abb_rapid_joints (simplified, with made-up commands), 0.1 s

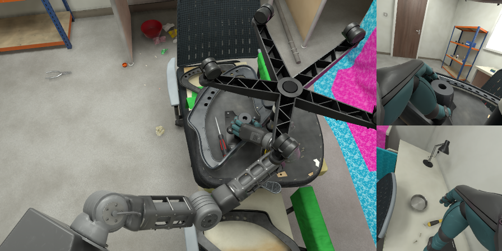R joints 121 15 -85 82 -96 92 -114, 547 19 1189, 0 0 -100, 100 0 0, 96, tips 15 -12 123, 21 106 124, 4 106 125, -13 107 122. L joints 47 25 54 61 -99 -106 136, 252 797 911, -46 66 -59, 88 44 -20, 54, tips 16 -11 124, 21 -79 126, 4 -81 126, -13 -78 122. Torso joints 232. Base. Camera 340 200 1890, -25 43 -87, 89 46 -3
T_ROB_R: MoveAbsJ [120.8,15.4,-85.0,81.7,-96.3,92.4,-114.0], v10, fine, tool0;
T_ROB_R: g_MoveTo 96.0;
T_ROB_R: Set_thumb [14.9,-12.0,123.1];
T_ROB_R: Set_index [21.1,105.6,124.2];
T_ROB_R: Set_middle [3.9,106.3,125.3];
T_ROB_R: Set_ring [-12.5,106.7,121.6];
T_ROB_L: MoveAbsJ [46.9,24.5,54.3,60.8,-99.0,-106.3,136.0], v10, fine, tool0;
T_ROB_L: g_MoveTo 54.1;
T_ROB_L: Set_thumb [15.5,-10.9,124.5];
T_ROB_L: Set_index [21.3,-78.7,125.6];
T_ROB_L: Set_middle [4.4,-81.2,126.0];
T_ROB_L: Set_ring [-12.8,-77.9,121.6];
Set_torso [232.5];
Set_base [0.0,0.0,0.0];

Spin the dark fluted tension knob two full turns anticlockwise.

T_ROB_R: MoveAbsJ [120.8,15.5,-85.1,81.6,-96.4,92.4,-114.3], v20, fine, tool0;
T_ROB_L: MoveAbsJ [48.5,20.4,55.5,63.9,-103.2,-105.4,133.8], v200, fine, tool0;
T_ROB_L: g_MoveTo 54.4;
T_ROB_L: Set_thumb [15.0,-8.8,124.5];
T_ROB_L: Set_index [20.7,-80.8,125.6];
T_ROB_L: Set_middle [4.3,-83.3,126.0];
T_ROB_L: Set_ring [-12.9,-79.9,121.6];
Set_base [0.0,0.1,0.0];
